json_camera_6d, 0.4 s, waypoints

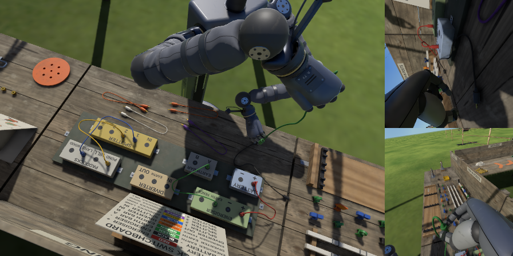R 271 -90 492, 44 -6 89, 65 71 -27, 2, tips 18 35 124, 19 59 126, 7 46 62, -10 43 56, -22 42 50. L 332 51 1127, 67 43 61, 17 -88 44, 16, tips 15 -24 124, 16 -68 126, 6 -43 74, -10 -40 66, -21 -39 60. Base. Camera 1081, 9 -43 -90
{"right": {"position": [0.271, -0.090, 0.492], "rotation": [0.620, -0.698, -0.358, 0.646, 0.714, -0.271], "gripper": 0.002, "thumb": [0.018, 0.035, 0.124], "index": [0.019, 0.059, 0.126], "middle": [0.007, 0.046, 0.062], "ring": [-0.010, 0.043, 0.056], "little": [-0.022, 0.042, 0.050]}, "left": {"position": [0.332, 0.051, 1.127], "rotation": [-0.723, 0.191, 0.664, 0.167, -0.884, 0.437], "gripper": 0.016, "thumb": [0.015, -0.024, 0.124], "index": [0.016, -0.068, 0.126], "middle": [0.006, -0.043, 0.074], "ring": [-0.010, -0.040, 0.066], "little": [-0.021, -0.039, 0.060]}, "base": [0.000, 0.000, 0.000]}

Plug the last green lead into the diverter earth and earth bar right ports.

{"right": {"position": [0.270, -0.090, 0.492], "rotation": [0.621, -0.696, -0.360, 0.645, 0.715, -0.270], "gripper": 0.000, "thumb": [0.020, 0.059, 0.115], "index": [0.020, 0.035, 0.115], "middle": [0.007, 0.045, 0.063], "ring": [-0.010, 0.042, 0.056], "little": [-0.021, 0.041, 0.051]}, "left": {"position": [0.332, 0.050, 1.126], "rotation": [-0.725, 0.190, 0.662, 0.166, -0.884, 0.436], "gripper": 0.016, "thumb": [0.015, -0.025, 0.124], "index": [0.016, -0.069, 0.126], "middle": [0.006, -0.044, 0.074], "ring": [-0.010, -0.040, 0.066], "little": [-0.022, -0.039, 0.060]}, "base": [0.000, 0.000, 0.000]}
